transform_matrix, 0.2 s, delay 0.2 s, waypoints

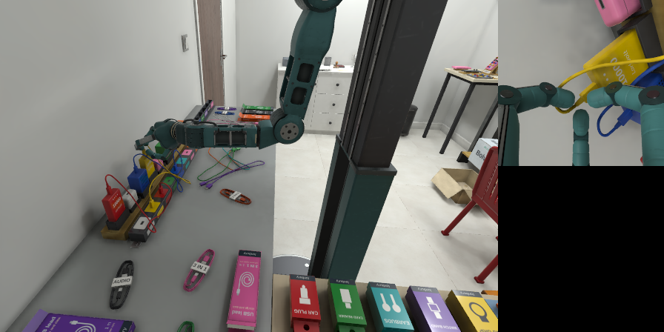R 594 -43 161, 85 -7 -53, -19 89 -42, 17, tips 0 -17 136, 14 8 136, -14 8 136. Base. Camera 210 721 580, 3 -85 -53, -100 -4 1
matrix: -0.498 -0.190 0.846 0.594 -0.460 0.885 -0.072 -0.043 -0.735 -0.425 -0.528 0.161; gripper: 0.017; thumb: 0.000 -0.017 0.136; index: 0.014 0.008 0.136; middle: -0.014 0.008 0.136
base: 0.000 0.000 0.000

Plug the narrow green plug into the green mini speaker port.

matrix: -0.502 -0.183 0.846 0.570 -0.460 0.884 -0.081 -0.041 -0.733 -0.430 -0.528 0.175; gripper: 0.018; thumb: 0.000 -0.018 0.137; index: 0.016 0.009 0.136; middle: -0.016 0.009 0.136
base: 0.000 0.000 0.001
